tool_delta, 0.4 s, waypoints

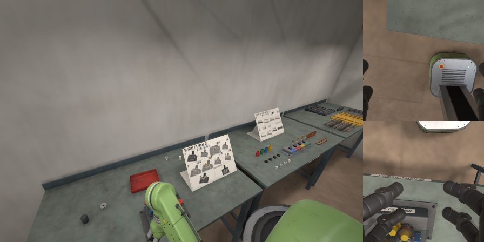R -64 660 298, 0 100 0, -82 0 -57, 47, tips 18 -32 147, 18 31 147, -18 31 147, -18 -31 147. L -503 652 89, 0 100 0, 82 0 57, 126, tips 18 74 147, 18 -74 147, -18 -74 147, -18 74 147. Base. Head -35 26. Camera 873, 0 44 90, 100 0 0

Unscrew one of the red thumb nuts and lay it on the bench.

R500500500500500500501t500500501i500500499m500500499r500500499 L500501500501500500500 B597445470
